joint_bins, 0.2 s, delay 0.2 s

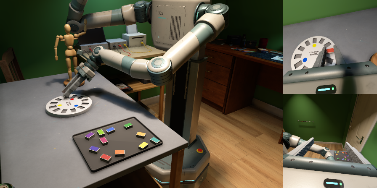R joints 69 49 -11 137 -72 67 25, 411 -117 530, 28 93 -22, 95 -31 -10, 128. L joints 62 -4 -84 88 -164 78 71, 669 -230 42, 70 -27 -66, -36 -93 0, 31. Torso joints 694. Base. Camera 1177 674 495, -70 -58 -42, -64 77 1

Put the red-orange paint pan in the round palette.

128 128 128 128 128 128 128 255 129 128 127 128 128 127 129 51 128 128 128 128
